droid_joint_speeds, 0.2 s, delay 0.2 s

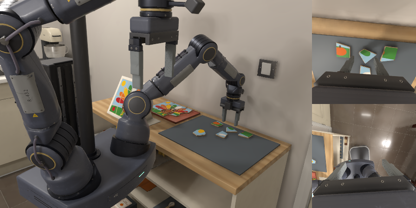R joints -24 11 17 67 -20 115 34, 355 -129 453, 0 0 -100, 0 -100 0, 110. L joints 27 37 -48 77 21 58 2, 318 637 56, -1 0 -100, 97 -25 -1, 60. Torso joints 534. Base. Camera 644 -570 587, -51 79 -35, 84 55 2

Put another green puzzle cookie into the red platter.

[0.00, 0.00, 0.00, 0.00, 0.00, 0.00, 0.00, 0.00, -0.01, 0.31, 0.09, -0.40, 0.05, 0.10, 0.24, 0.46, 0.000, 0.000, 0.000, 0.00]
